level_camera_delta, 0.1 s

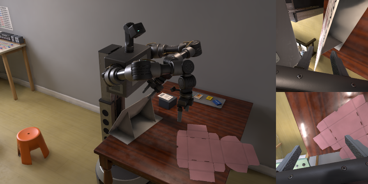R 264 822 1186, 0 100 0, 49 0 87, 110. L 67 889 1525, -59 80 1, 66 49 -57, 44. Base. Camera 1184, 0 50 87, 100 -1 0

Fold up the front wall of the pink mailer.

R500500499 L500499500500500500500 B500500500
